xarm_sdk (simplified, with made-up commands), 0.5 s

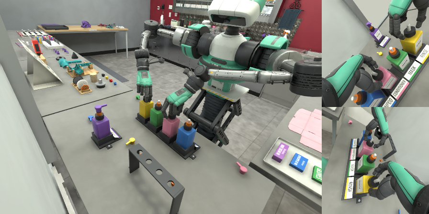R 430 -176 153, -1 -1 -100, 49 87 -2, 43, tips 14 17 124, 24 76 125, 7 76 125, -10 40 66, -21 39 60. L 434 14 152, 0 0 -100, -92 38 0, 44, tips 15 -18 124, 23 -76 125, 6 -76 125, -10 -40 66, -21 -39 60. Base. Camera 901 392 561, -61 -59 -53, -73 68 8
right.set_servo_cartesian([429.9, -176.0, 152.8, -179.1, 0.1, 150.4])
right.set_gripper_position(384)
right.move_thumb(14.5, 17.5, 124.4)
right.move_index(23.6, 75.9, 124.9)
right.move_middle(6.7, 75.8, 125.1)
right.move_ring(-10.0, 39.9, 65.8)
right.move_little(-21.1, 39.4, 59.5)
left.set_servo_cartesian([433.9, 14.4, 151.5, -179.9, 0.0, -112.6])
left.set_gripper_position(385)
left.move_thumb(14.8, -17.6, 124.1)
left.move_index(23.4, -76.0, 125.3)
left.move_middle(6.0, -76.1, 125.4)
left.move_ring(-9.8, -40.3, 66.3)
left.move_little(-21.3, -39.0, 59.5)
base.move(0.0, 0.0, 0.0)

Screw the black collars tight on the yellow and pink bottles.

right.set_servo_cartesian([430.5, -176.1, 152.4, -179.7, -0.1, 206.8])
right.set_gripper_position(388)
right.move_thumb(14.1, 17.5, 124.4)
right.move_index(23.6, 76.0, 124.9)
right.move_ring(-10.0, 40.0, 66.0)
right.move_little(-20.9, 39.4, 59.5)
left.set_servo_cartesian([434.0, 14.4, 151.5, -179.7, 0.3, -56.8])
left.set_gripper_position(386)
left.move_thumb(15.0, -17.4, 124.2)
left.move_middle(6.0, -75.3, 125.4)
left.move_ring(-9.9, -40.6, 65.7)
left.move_little(-21.2, -38.7, 59.8)
base.move(-0.1, -0.1, 0.0)
